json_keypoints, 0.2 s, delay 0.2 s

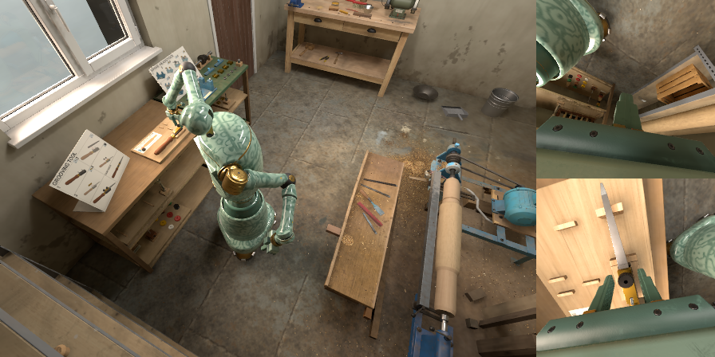R 190 -617 834, -1 0 -100, -58 81 1, 42. L 67 456 747, 45 -25 -86, 51 86 1, 0. Base. Camera 294 928 2059, -29 -53 -80, -88 48 0
{"right": {"points": [190.6, -617.8, 954.4, 207.5, -642.2, 834.1, 171.6, -592.2, 834.7]}, "left": {"points": [13.5, 486.2, 850.3, 72.0, 464.4, 747.4, 61.9, 447.2, 747.2]}, "base": [0.0, 0.0, 0.000]}

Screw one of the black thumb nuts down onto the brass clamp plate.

{"right": {"points": [190.9, -617.7, 953.9, 220.5, -616.9, 833.6, 159.0, -617.8, 834.2]}, "left": {"points": [13.6, 486.1, 850.3, 72.1, 464.3, 747.4, 61.9, 447.1, 747.2]}, "base": [0.2, 0.0, 0.000]}
